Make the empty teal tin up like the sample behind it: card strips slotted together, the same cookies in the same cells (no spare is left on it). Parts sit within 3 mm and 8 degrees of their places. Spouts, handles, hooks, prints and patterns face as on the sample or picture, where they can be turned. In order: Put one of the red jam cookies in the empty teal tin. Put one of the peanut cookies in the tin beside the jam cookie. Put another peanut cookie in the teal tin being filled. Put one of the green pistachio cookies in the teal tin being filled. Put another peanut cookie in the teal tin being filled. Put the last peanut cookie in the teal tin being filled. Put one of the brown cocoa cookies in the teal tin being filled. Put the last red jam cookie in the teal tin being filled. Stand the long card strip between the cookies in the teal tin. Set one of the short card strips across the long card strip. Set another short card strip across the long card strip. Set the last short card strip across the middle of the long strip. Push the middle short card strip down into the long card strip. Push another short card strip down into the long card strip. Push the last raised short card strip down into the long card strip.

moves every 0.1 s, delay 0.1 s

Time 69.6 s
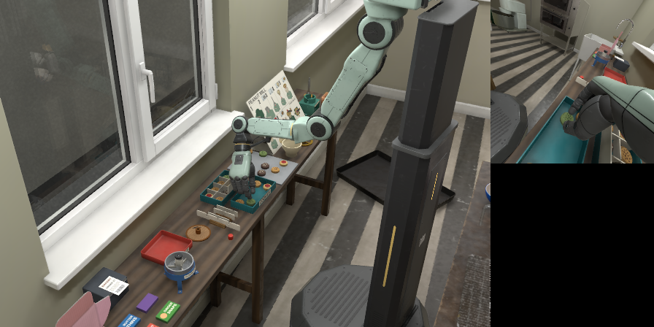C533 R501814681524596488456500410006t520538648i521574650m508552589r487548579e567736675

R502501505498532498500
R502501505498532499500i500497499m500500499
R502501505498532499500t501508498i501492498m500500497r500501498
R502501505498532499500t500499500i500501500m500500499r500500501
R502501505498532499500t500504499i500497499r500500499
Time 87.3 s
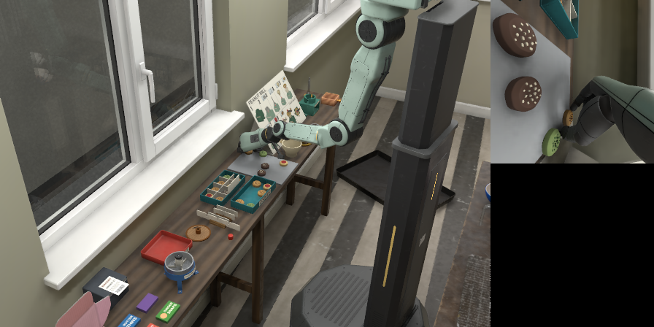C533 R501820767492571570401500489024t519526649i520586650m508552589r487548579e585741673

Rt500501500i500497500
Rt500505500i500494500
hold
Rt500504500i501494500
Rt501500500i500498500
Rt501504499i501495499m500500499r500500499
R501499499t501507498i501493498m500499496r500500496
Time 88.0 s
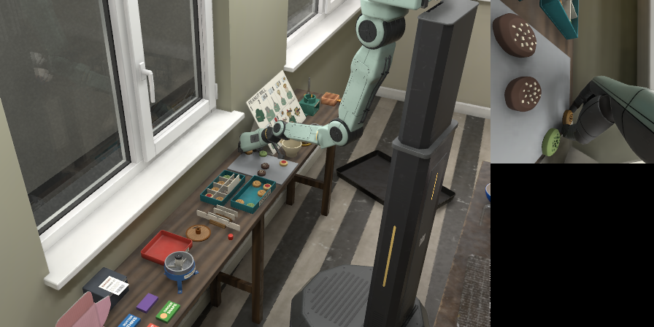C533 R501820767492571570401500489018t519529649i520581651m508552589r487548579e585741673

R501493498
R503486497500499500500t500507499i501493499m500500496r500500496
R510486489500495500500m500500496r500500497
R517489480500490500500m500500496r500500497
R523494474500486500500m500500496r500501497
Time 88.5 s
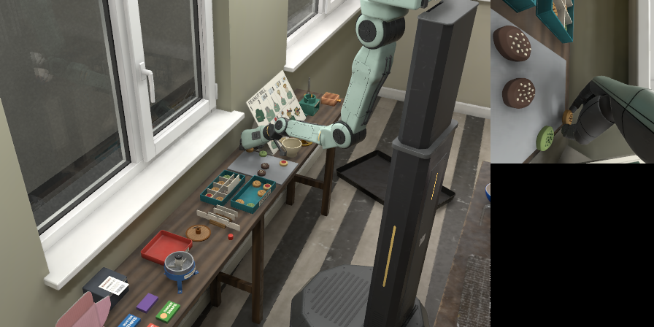C533 R503815764490571570401500485016t520530649i521579650m509552584r487549574e588742669

R526498471500483500500
R529501468500480500500m500501497r500501498
R531501466500477500500
R531500466500476501500r500501498
R529500468500478501500
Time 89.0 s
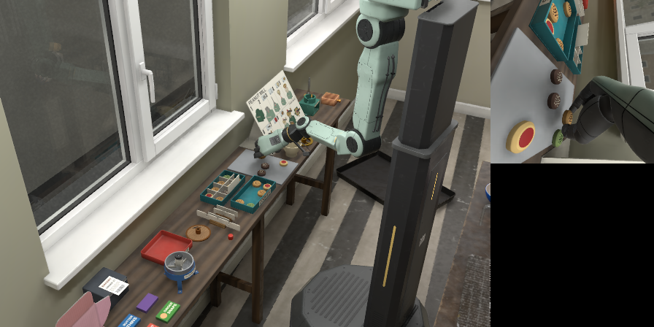C533 R516814747467571562412500453017t520530649i521579650m509553579r487550570e598743657

R525501472500483500500
R520500477500487499500
R514501483499491499500
R509501490499495500500
R505501494
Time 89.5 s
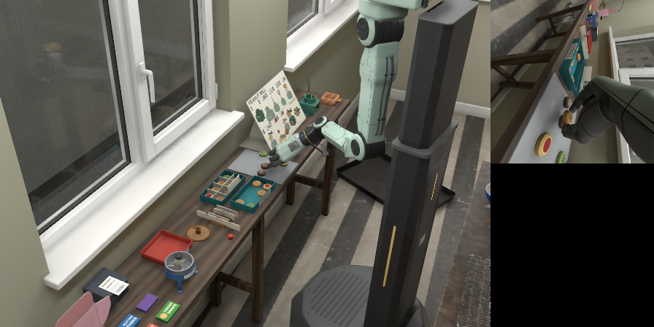C533 R527814732450571550430500429017t520530649i521579650m509553578r487551569e600743650

R503500497500499499500
hold
R500500499
hold
hold
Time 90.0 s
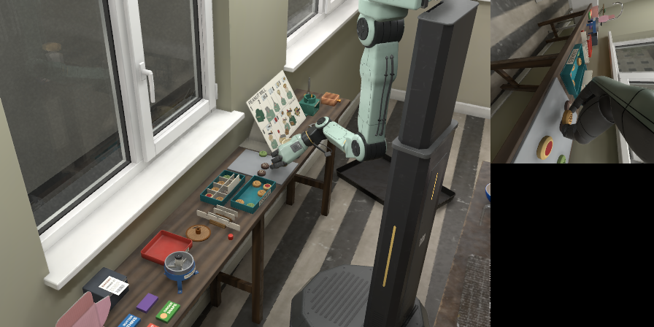C533 R529814730449571549431500427017t520530649i521579650m509553578r487551569e601743649

R500507500
R500513500500501500500
R500512500
R500509499500501500500
R500505500
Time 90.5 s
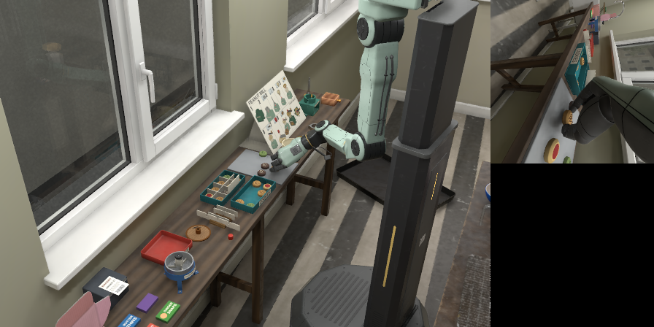C533 R529818730449571549431500428017t520530649i521579650m509553578r487551569e600743650

R500503500
hold
R500501500t501507498m500501499
hold
hold
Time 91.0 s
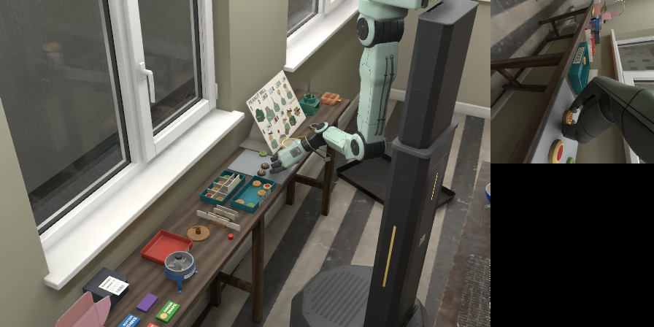C533 R529820730450571549430500428017t520530649i521579650m509553578r487551569e600743651

hold
Rt501505500i500495499
Rt500502500i500498500
Rt500499500i500501500
hold
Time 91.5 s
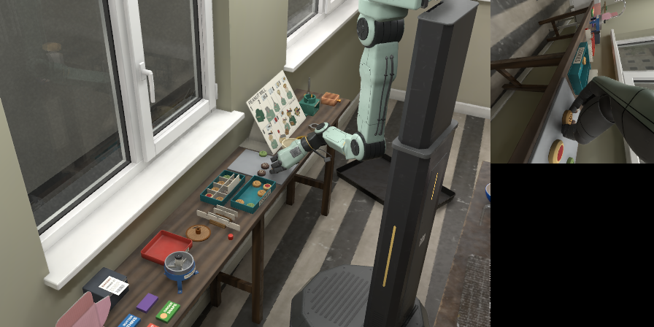C533 R529820730450571549430500428018t520530649i520580651m509554578r487551569e600743651

Ri500501500
Rt500499500i500501500
Rt500497500i500503500
Rt500495500i499506499m500499504r500499503
Rt500497500i499505499m500499507r500499506
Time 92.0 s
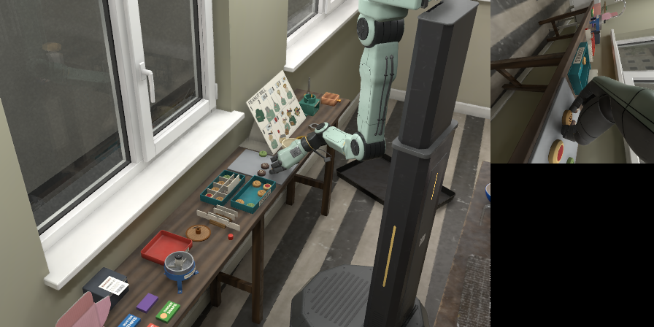C533 R529820730450571549430500428021t520528648i520582651m509554578r487551569e600743651

Rt500499500i499502500m499499509r500498507
R500499500t500501500m499500507r500499506
R500493500499500499500m500499504r500499504
R500487500497501497500m500500502r500500503
R498489501493502492500m500500502
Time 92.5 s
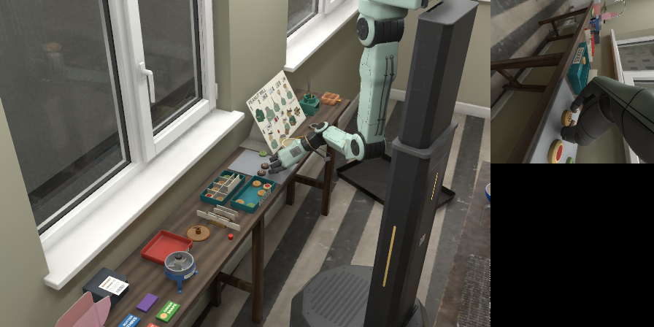C533 R529819730450572549430500429025t520525648i519587650m508552588r487548578e600743650

R498494502488503488500
R497495503484504485500
R496495504481505482500
R495495504479506481500
R496496504478506481500
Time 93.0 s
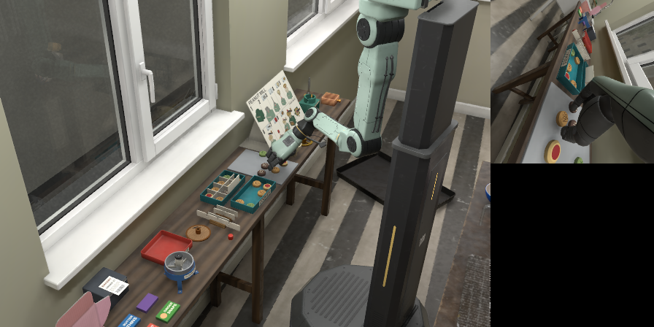C533 R529815730472591532426500433025t520526648i519587650m508552589r487548579e597743659

R496496504477505481500
R496496505477505482500
R496497505479505484500
R497498505481505486500
R498499504486504489500
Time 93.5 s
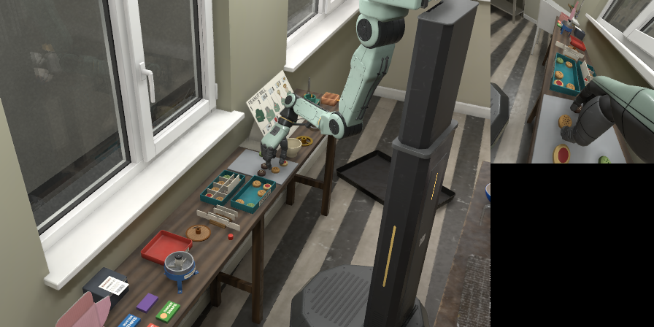C533 R528814731506599492419500441025t520526648i519587650m508552589r487548579e585738683

R498499503491502493500
R499500501495501497500
R499500501497501499500
R500500500
hold
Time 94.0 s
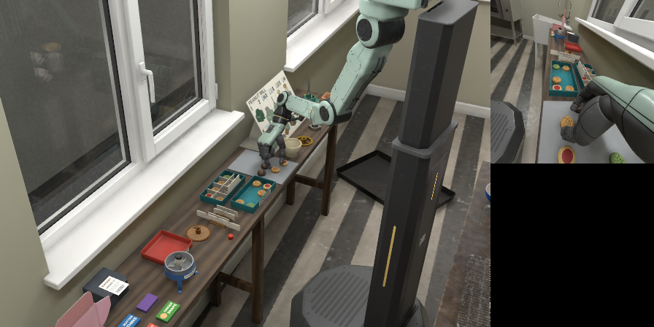C533 R528814731517595474417500445025t520526648i519587650m508552589r487548579e578733695

hold
hold
R500507500
R501514500500501500500
R501515501
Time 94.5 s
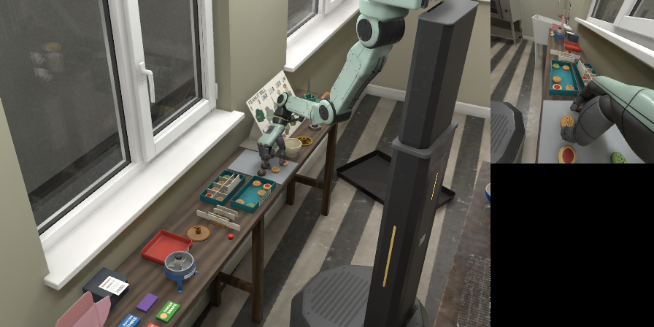C533 R528816731517595474416500445025t520526648i519587650m508552589r487548579e578733696

R500511500
R500506500
hold
hold
hold
Rt500503500i501494499
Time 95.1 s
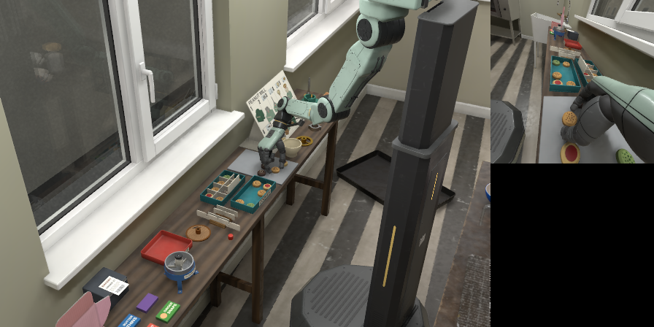C533 R528820732517595474416500446024t520526648i519587650m508552589r487548579e577732698

Rt500504500i501493499
Ri501494500
Rt499504500i500496500
Rt500499500i500501500
Rt500503499i500497499m500500499r500500499
Rt500504499i500495499m500500496r500500496
Rt500505499
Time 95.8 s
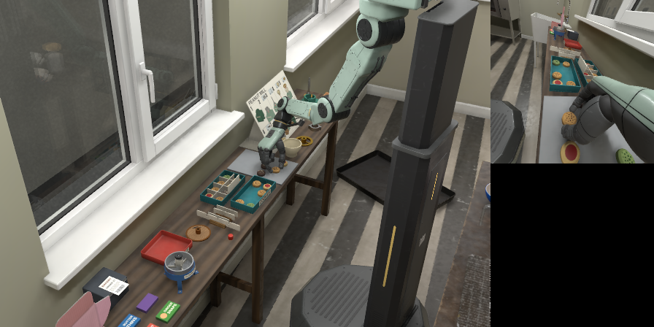C533 R528820732517595474416500446019t520529648i520581650m508552589r487548579e577732698

R500496500m500500496r500500496
R500488500t500506499i501495499m500500496r500500497
R498481496500498500500m500500496r500500497
R495477488500495500500m500500496r500501497
R490481477500489500500m500500496r500501497
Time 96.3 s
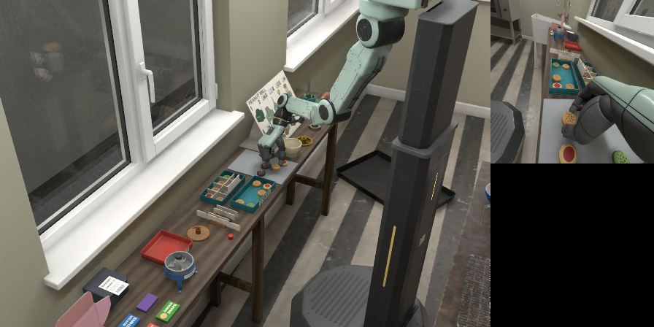C533 R528815731517595474417500445017t520530648i521580650m508552583r487549573e578733695

R485491465500483499500m500501497
R481497457500478499500i500494499m500501498r500501498
R480500454499475500500
R481500453499473500500
R481500453499472500500
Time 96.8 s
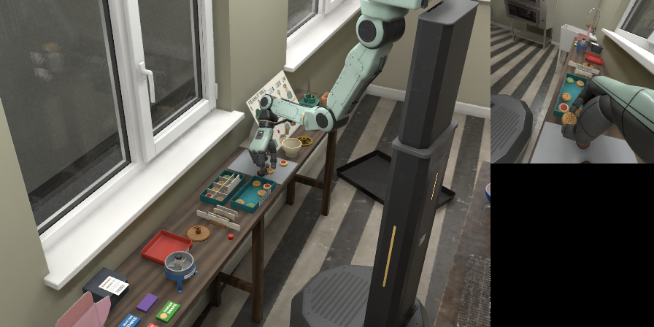C533 R519810713525595482440501420017t520530648i520579650m508553578r487550570e573735687

R481500454499473500500
R481500455499475500500
R483500460499480500500
R486501467499485500500
R491502476499490501500
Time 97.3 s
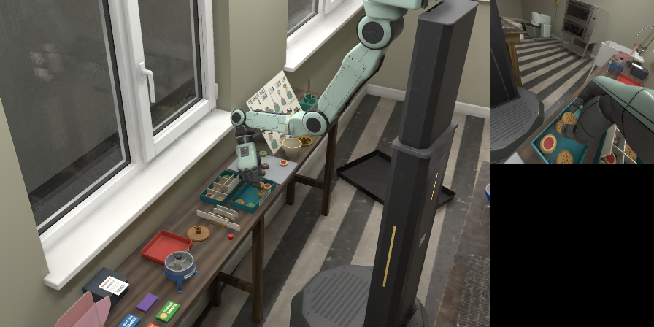C533 R509810689531595496484501401017t520530648i520579650m508553578r487550569e561733679

R495504487499495501500
R497504494
R498502497
R499501499500500500500
R500501499
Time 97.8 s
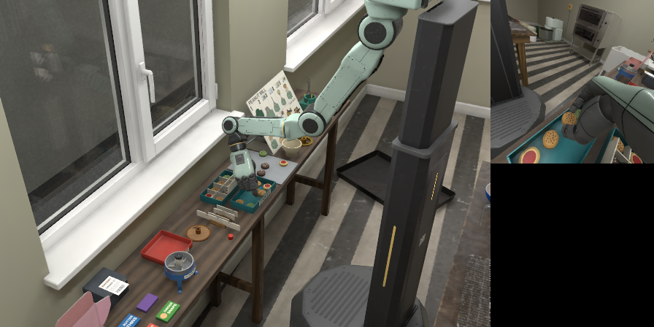C533 R506811681531595498494500400017t520530648i520579650m508553578r487550569e558732677

hold
hold
hold
R500506500
R500512499
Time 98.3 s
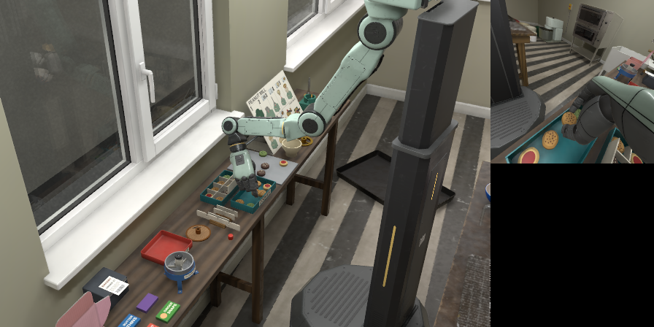C533 R506812681531595498494500400017t520530648i520579650m508553578r487550569e557732676

R500515499
R500515500
R500511501
R500507500
R500504500
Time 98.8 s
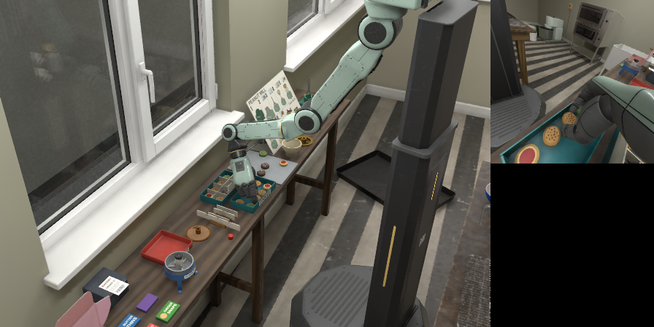C533 R506819681531595498494500400017t520530648i520579650m508553578r487550569e554730678

R500502500
R500501500
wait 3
Rt500503500i500497500
Rt499500500i500499500
Rt500499500i500501500
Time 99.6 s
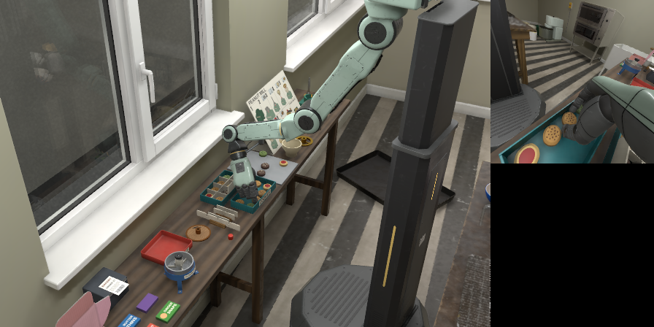C533 R506820681531595498494500400017t520530648i520580650m508553578r487550569e554730678

hold
Rt501499500i500501500
Ri500501500
Rt500499500
hold
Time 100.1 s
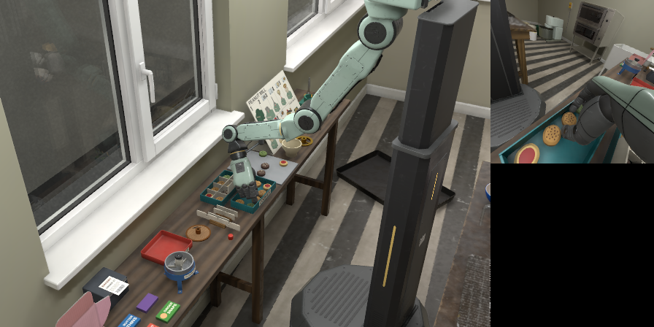C533 R506820681531595498494500400020t520528648i520581650m508553578r487550569e554730678

R500493500t500500499
R500482501t500501500i500502500m500500502r500499502
R501476505500503501500m500499506r500499506
R503479511500508502500m500500507r500499507
R505485519500515503500m500501505r500499507
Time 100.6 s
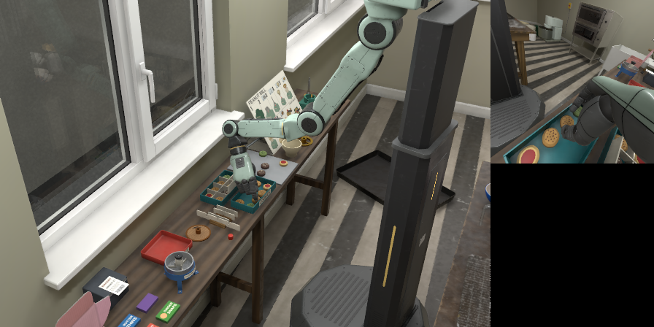C533 R505814682530595498493500400020t520528648i520583650m508553581r487549572e558732677

R506493527501521505500m500501504
R507498531502525506500r500500503
R508500532503527507500m500500502
R508500530504528507500m500500502r500500501
R507500528505528507500
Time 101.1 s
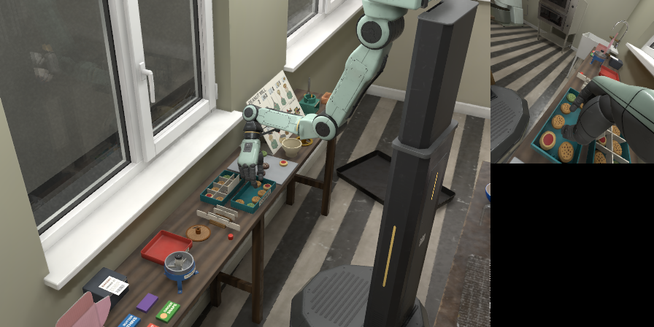C533 R508810696518598491454500411021t520529648i520583650m508553587r487549579e573738677

R507500528505529506500m500499502
R507500527506529505500
R506501527507528505500
R506501526508528504500
R506500527509529503500
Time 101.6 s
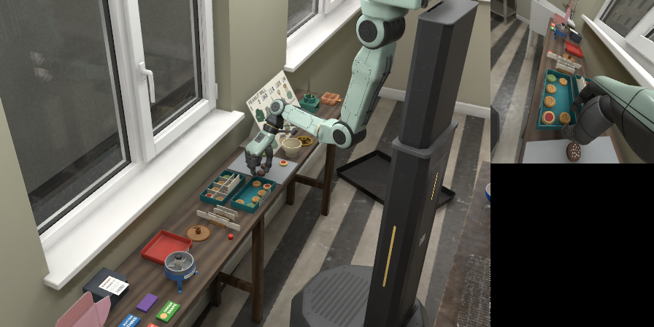C533 R512810711503600495414500448020t520529648i520583650m508552590r487548580e588742669

R505500527509529503500
R505501529509528502500
R505501530509528501500
R505502529508526500500
R504504527507521500500
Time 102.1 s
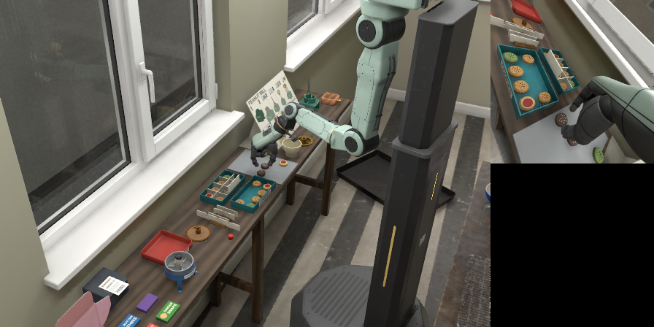C533 R515810728500600509400500500020t520529648i520583650m508552590r487548580e597743659

R502506520506515499500
R501508511504508499500
R500507505502503500500
R500505502501501500500
hold
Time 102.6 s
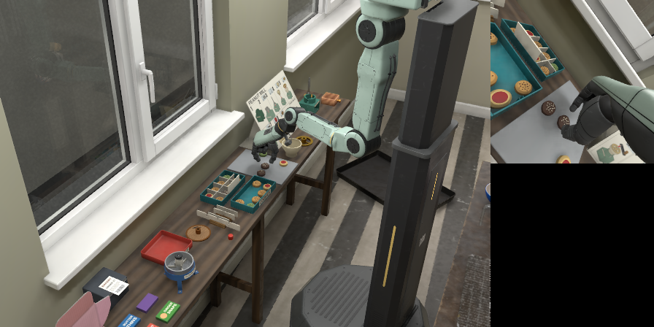C533 R517813737504599516403500525020t520529648i520583650m508552590r487548580e597743658

R500501500
hold
hold
hold
R500507500t499497500i499503499
R500514500
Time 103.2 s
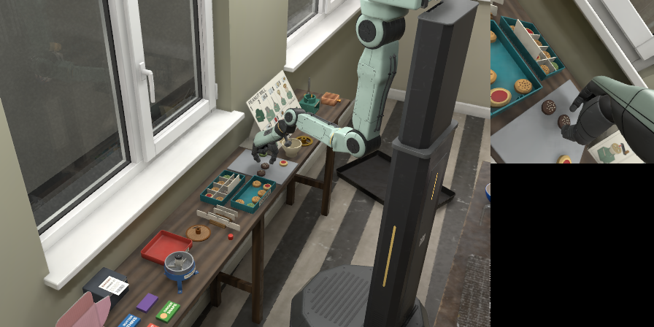C533 R517814737504599517403500525020t520528648i520584650m508552590r487548580e597743658

R500515500i499502500
R500511500500501500500
R500506500
R500502500
hold
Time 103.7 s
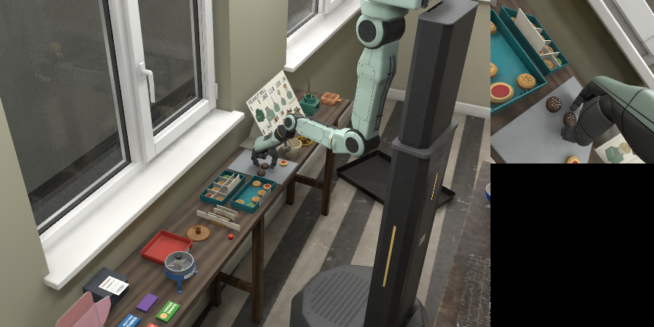C533 R517819737504599517403500526024t519526648i519586650m508552590r487548580e596743659

hold
Rt500504500i500496500
Rt500505500i501494500
Rt500505500
Rt500504500i501494500
Rt500504500i500494500
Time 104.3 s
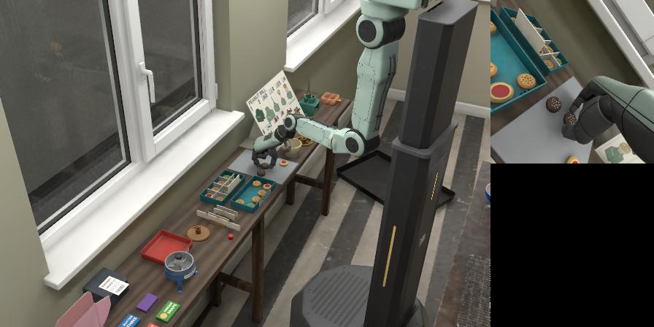C533 R517819737504599517403500526017t519531649i520582650m508552590r487548580e596743659

Rt500499500i500498500
Rt501503499i501495498m500500499r500500499
Rt501506499i501494498m500499496r500500496
R500497500
R500488500t500507499m500500496r500500496
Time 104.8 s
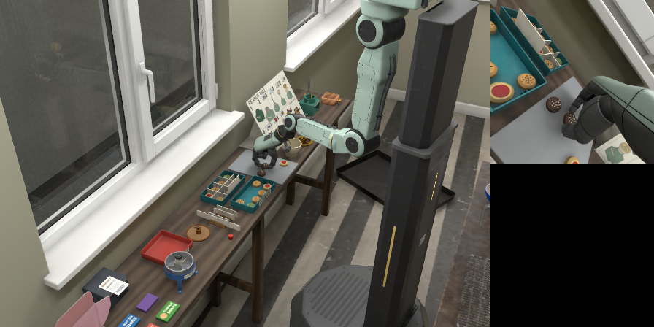C533 R517819737504599516403500526015t520531649i521579650m508552587r487549577e597743659

R498480496500498500500t500505499m500500496r500500497
R496476489500494500500t500503499i500497499m500500496r500500497
R493481478500488500500m500501497r500501498
R490491468500481500500t500504499i500497500
R487498460500476500500
